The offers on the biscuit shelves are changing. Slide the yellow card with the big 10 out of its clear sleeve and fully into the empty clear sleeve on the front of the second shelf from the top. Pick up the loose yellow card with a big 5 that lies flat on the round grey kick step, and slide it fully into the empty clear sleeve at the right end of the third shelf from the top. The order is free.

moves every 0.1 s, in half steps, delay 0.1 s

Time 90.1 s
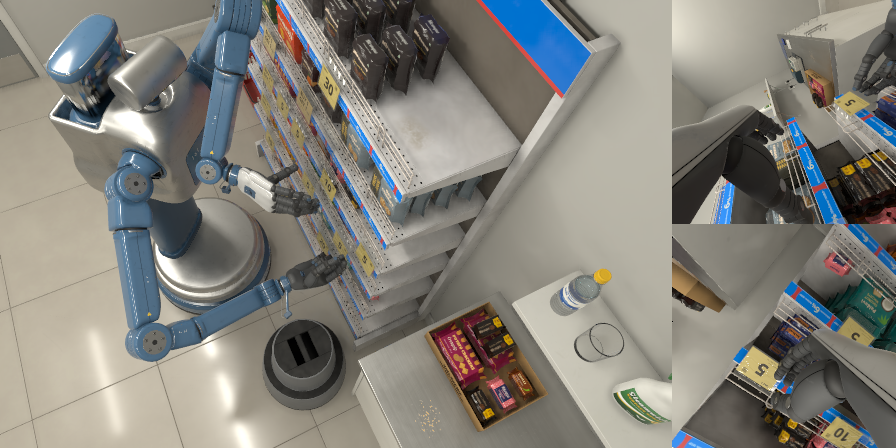C563 R515898422564429530564571530022t521545677i534588678m509588678r486558593l470556585e373873342 L486825448591520537461506592136t521516675i530352677m506351678r482350673l460353646e441729524

R457496599
R458498600e514538521
R458496600e518536522
R459496598e518540527
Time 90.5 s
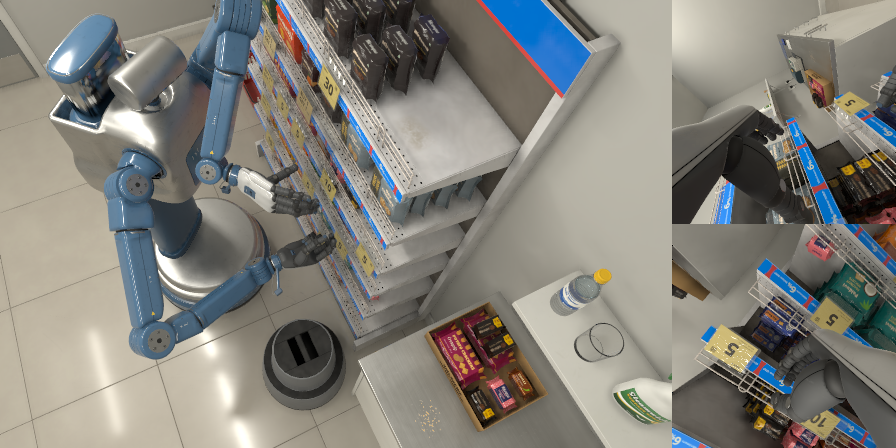C563 R506898443564430530564571530022t521545677i534588678m509588678r486558593l470556585e373881345 L486825448591520537461506592136t521516675i530352677m506351678r482350673l460353646e441729524

R458498600e519544530
R460498596e524544532
R466498593e527544536
R487498574e530536533
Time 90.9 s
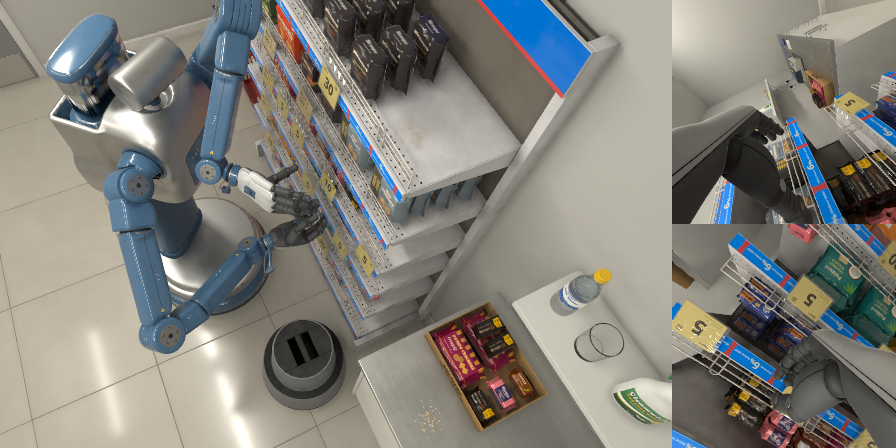C563 R498898463564430530564571530022t521545677i534588678m509588678r486558593l470556585e377890351 L486825448591520537461506592136t521516675i530352677m506351678r482350673l460353646e441729524

R506498555e532526530
R517500542e532520525
R517500538e530516524
R512498533e526514520
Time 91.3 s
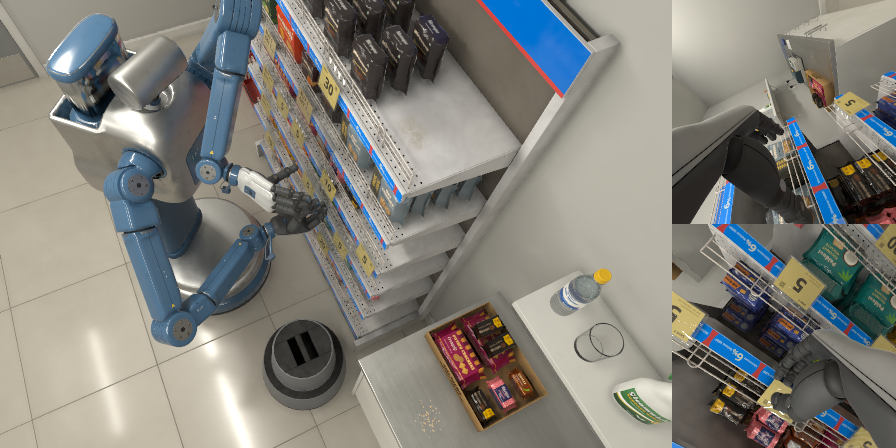C563 R499898474564429530564571530022t521545677i534588678m509588678r486558593l470556585e383897358 L486825448591520537461506592136t521516675i530352677m506351678r482350673l460353646e441729524

R510496525e520508514
R504498513
hold
hold
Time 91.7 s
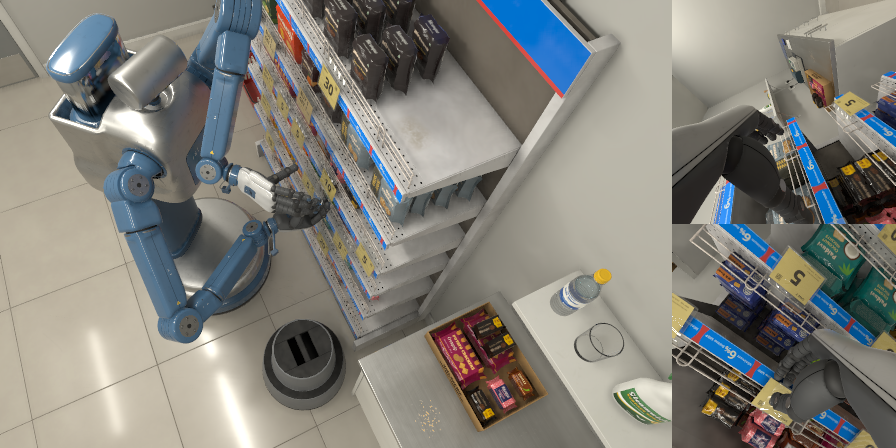C563 R501898478564429531564571530022t521545677i534588678m509588678r486558593l470556585e387899361 L486825448591520537461506592136t521516675i530352677m506351678r482350673l460353646e441729524

R499498502
hold
R501500503
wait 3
R506496501
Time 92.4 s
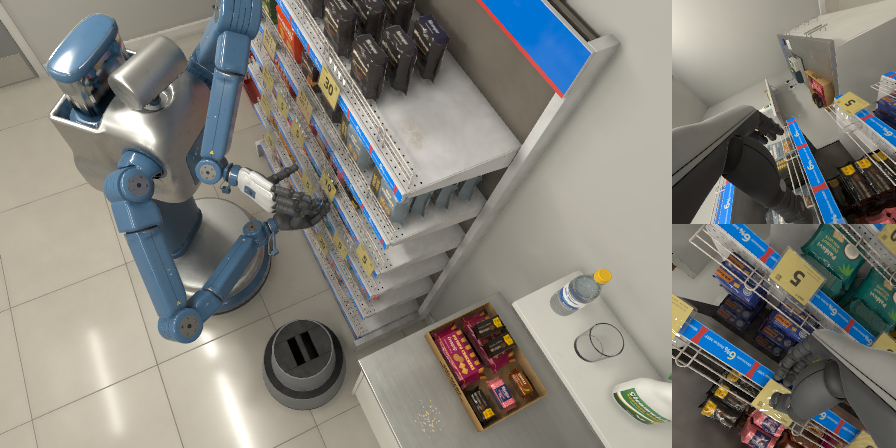C563 R501898478564429531564571530022t521545677i534588678m509588678r486558593l470556585e387899361 L486825448591520537461506592136t521516675i530352677m506351678r482350673l460353646e441729524

R514496498
R512496499
hold
hold
